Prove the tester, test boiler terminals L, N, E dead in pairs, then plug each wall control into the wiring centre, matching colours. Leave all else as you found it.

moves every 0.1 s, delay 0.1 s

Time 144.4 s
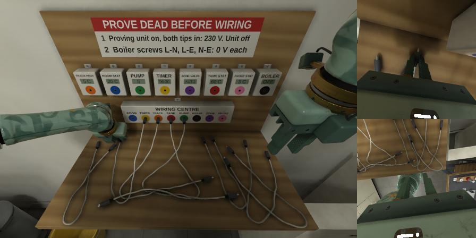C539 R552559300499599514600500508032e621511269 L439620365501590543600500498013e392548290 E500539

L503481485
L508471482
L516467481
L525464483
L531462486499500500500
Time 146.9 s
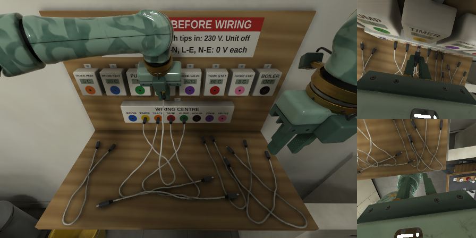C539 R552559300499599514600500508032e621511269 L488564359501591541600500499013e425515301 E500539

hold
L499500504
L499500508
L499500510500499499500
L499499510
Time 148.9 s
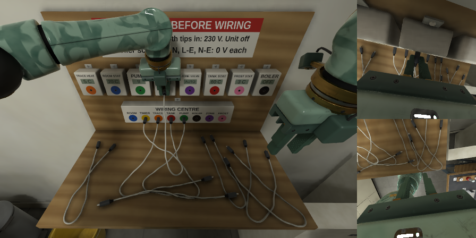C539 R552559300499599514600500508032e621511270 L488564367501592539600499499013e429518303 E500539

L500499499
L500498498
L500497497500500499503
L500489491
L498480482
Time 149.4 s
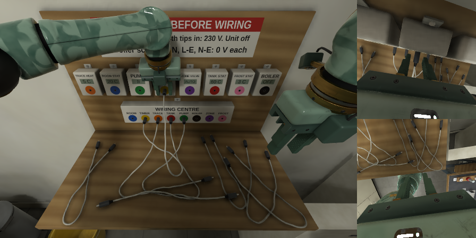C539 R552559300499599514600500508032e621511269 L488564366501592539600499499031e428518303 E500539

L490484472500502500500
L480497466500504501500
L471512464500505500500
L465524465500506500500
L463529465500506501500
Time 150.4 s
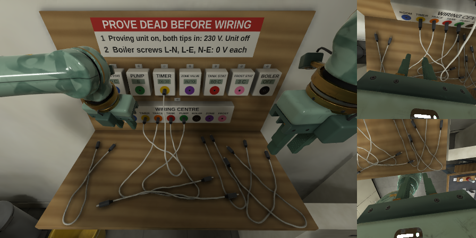C539 R552559300499599514600500508032e621511269 L460577335508591540598499482031e388525285 E500539

L456536511500508501500
L457535517501507500500
L460534519501506500500
L463535520501506500500
L475533519501504500500e498512497
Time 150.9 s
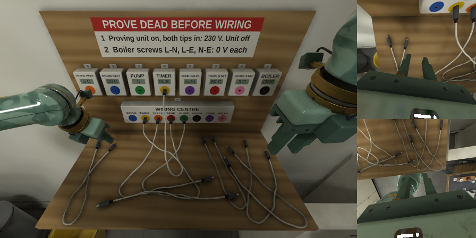C539 R552559300499599514600500508032e621511269 L437597341514591539595499469031e375540272 E500539

L487532517501502501500
L496531516
L501528514
L501517509
hold
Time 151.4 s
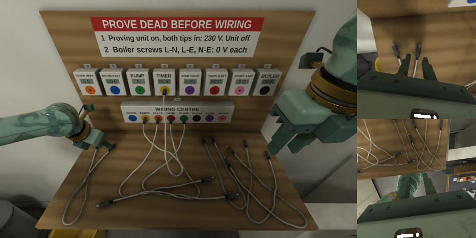C539 R552559300499599514600500508032e621511269 L430614350515591539594500465031e377547274 E500539

hold
hold
hold
hold
L504505500500500500497
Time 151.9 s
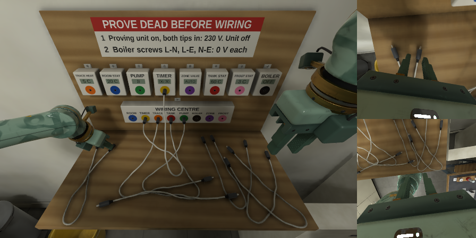C539 R552559300499599514600500508032e621511269 L430615351515591539594500465031e377547275 E500539

L506510500
L505513502
L502512504
L501508502
hold
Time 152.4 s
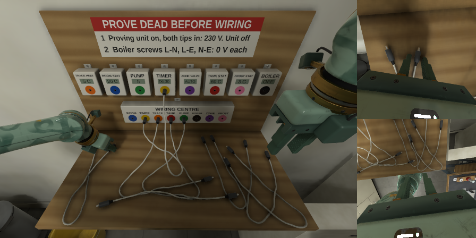C539 R552559300499599514600500508032e621511269 L432621352515591539594500465028e379550277 E500539

hold
L501501500500500500472
hold
hold
hold
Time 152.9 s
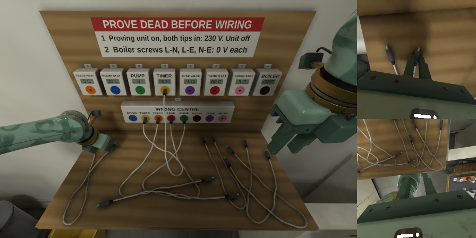C539 R552559300499599514600500508032e621511269 L432621352514591539594500465013e380550278 E500539

hold
hold
L501488498
L504475496500499499500
L513466492500494499500
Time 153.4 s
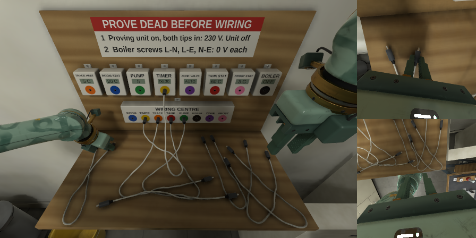C539 R552559300499599514600500508032e621511269 L433617352515591539594500465013e379549277 E500539

L523463489499489500500
L531464490499485501500e512478516
L536468494499484500500
L536474505499484500500
L531482516499486500500
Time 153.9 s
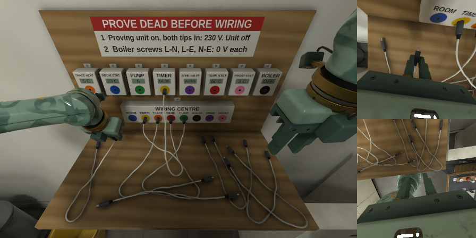C539 R552558299499599514600500508032e621511269 L447599348506591541599499488013e383539283 E500539

L519491524500491500500
L507497526
L500500516
L499500506
L500499500
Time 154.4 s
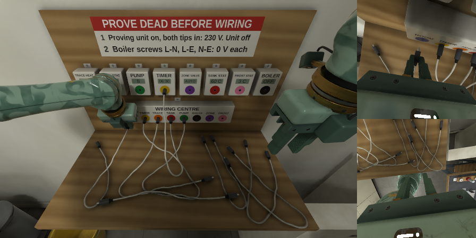C539 R552558299499599514600500508032e621511269 L453596358501591541600500499013e395536292 E500539

L500499499
hold
L500500500
L501500504
L501499508
L501499510
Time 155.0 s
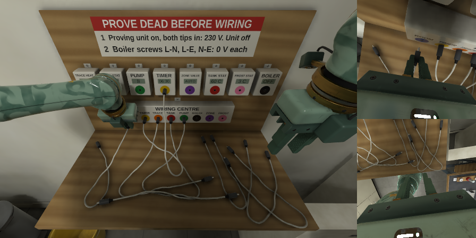C539 R552558300499599514600500508032e621511269 L454596359501591542600500499013e396537293 E500539

L501499510
L501499510
L501500511
L500500513
L500500514
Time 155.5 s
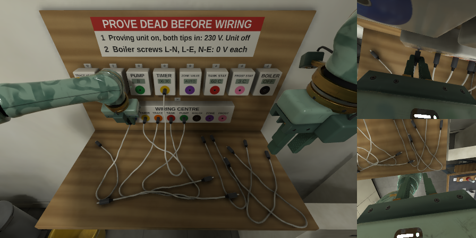C539 R552558300499599514600500508032e621511270 L454595365501591541600500499013e399537295 E500539

L500500511
L499500510502499500500
hold
hold
L499500505501500500500
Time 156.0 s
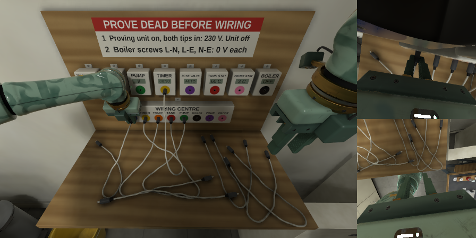C539 R552558300499599514600500508032e621511270 L454596367500592539600500499013e401538297 E500539

L499499501500500499515
L500499500
hold
hold
L500497497501500500503
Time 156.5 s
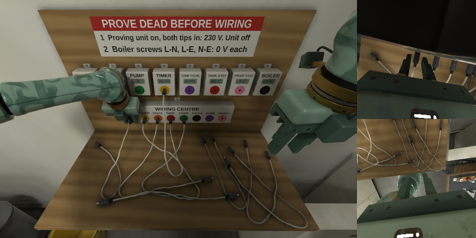C539 R552558299499599514600500508032e621511269 L454595366501592539600499499028e400537296 E500539

L499489491
L498480482500498500500
L492481471498492500500
L483488463496485500500
L474502458495476500500
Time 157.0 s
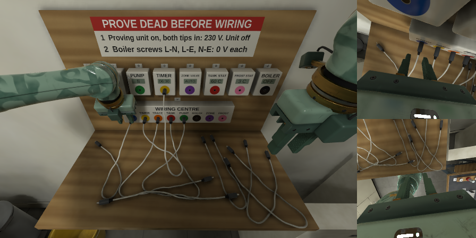C539 R552558300499599514600500508032e621511269 L452589356498592538600499507031e396533293 E500539

L467513458493469499500
L463519469492464498500e486494487
L461522483492461497500e492497492
L463525500493463497500
L468528511495468497500
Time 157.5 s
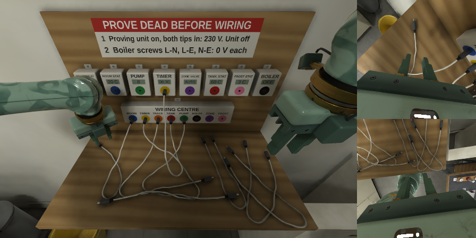C539 R552559300499599514600500508032e621511270 L433598342484596521577499564031e387530286 E500539

L479529517497479497500
L488529518499489498500
L494529518
L498526516
L500515510
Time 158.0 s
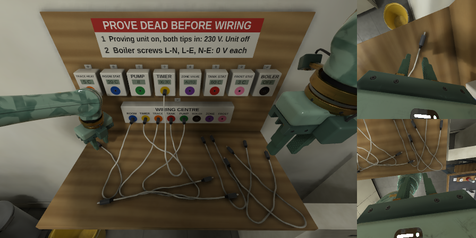C539 R552559300499599514600500508032e621511269 L425614351483598512556500583031e391538289 E500539

hold
hold
L500499499500500500500
L500500500
hold
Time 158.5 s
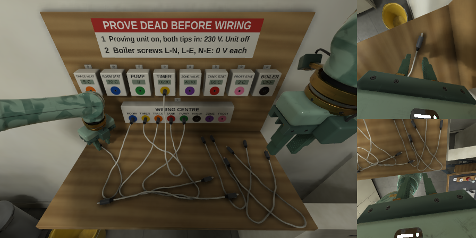C539 R552559300499599514600500508032e621511270 L425616353483598512556500583031e392540291 E500539

L499500501501501502500
L488498507508504511500
L478497512514506519500
L483498509510505514500
L494499503504502505500
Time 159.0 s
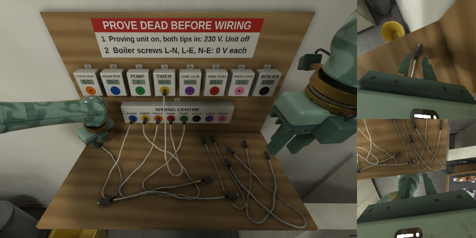C539 R552559300499599514600500508032e621511269 L419616356467591526561500579031e393540291 E500539

hold
hold
L498505502500500500497
L496510503
L495513503
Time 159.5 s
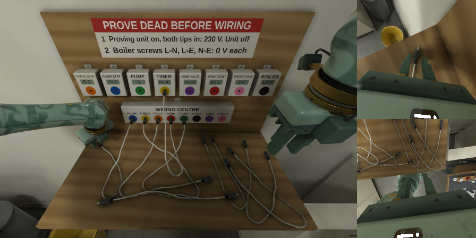C539 R552559300499599514600500508032e621511270 L418617357466590528562499579028e393540291 E500539

L496512503
L497507502
hold
hold
hold
L500501499500500500472
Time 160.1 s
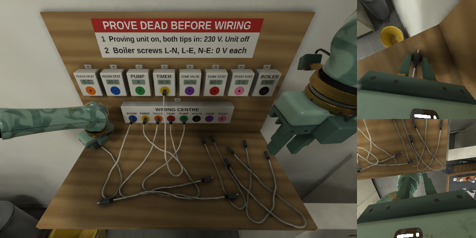C539 R552559300499599514600500508032e621511270 L416621359466590528562500579028e393543292 E500539

hold
L500501500
hold
hold
hold
L500492493
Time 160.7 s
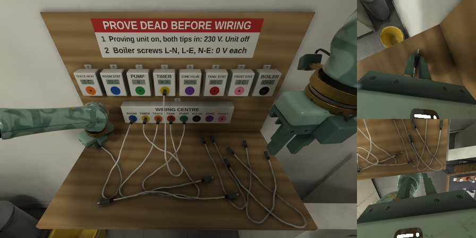C539 R552559300499599514600500508032e621511270 L416621358465590528562500579012e393543292 E500539

L501482485
L504471481500504500500
L509465481499509500500
L515460483499514500500
L520457485500518500500
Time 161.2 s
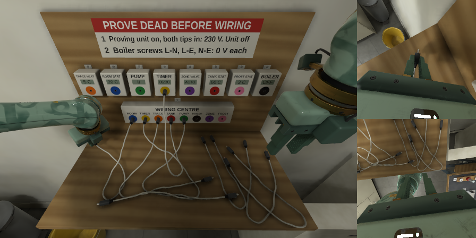C539 R552559300499599514600500508032e621511270 L419608350469590531569499573012e387537287 E500539

L523454486500521500500e491479488
L524454488499522500500e494478490
L525454493499523499500
L527454500499524499500
L528454507500526500500
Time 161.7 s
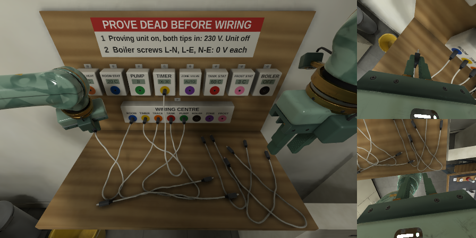C539 R552559300499599514600500508032e621511269 L432584345483590540592499540012e383526280 E500539

L528457512500525500500
L525464518500522499500
L519472523500517499500
L511484527501510499500
L504494527501504500500
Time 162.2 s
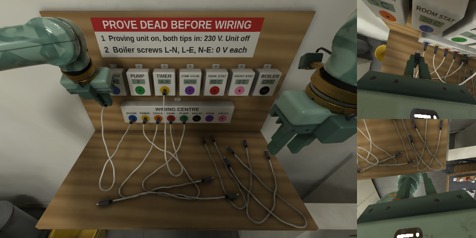C539 R552559300499599514600500508032e621511269 L444565354499590543600500502012e388521283 E500539

L501499517
L500500506
hold
hold
hold
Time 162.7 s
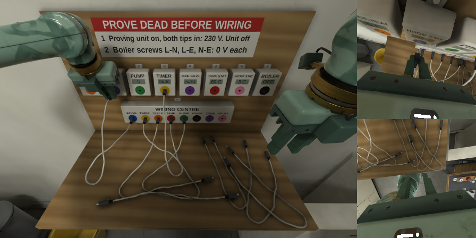C539 R552559300499599514600500508032e621511269 L445564360500590543600500500012e392521287 E500539

hold
hold
hold
hold
L500499504
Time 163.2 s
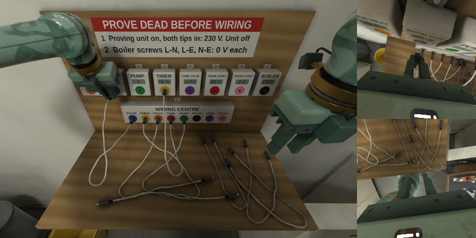C539 R552559300499599514600500508032e621511269 L445564360500590543600500501012e392521287 E500539

L499500508499500500500
L499500509
L500500509
L500499510
L500499511
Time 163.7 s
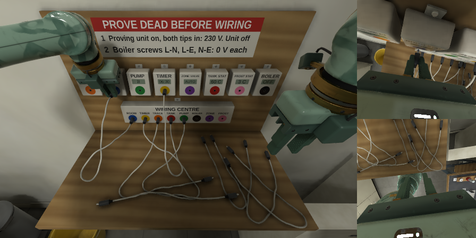C539 R552559300499599514600500508032e621511269 L444564364500591542600500500012e394522289 E500539

L499499512
L499500513501500500500
L499500512
hold
hold
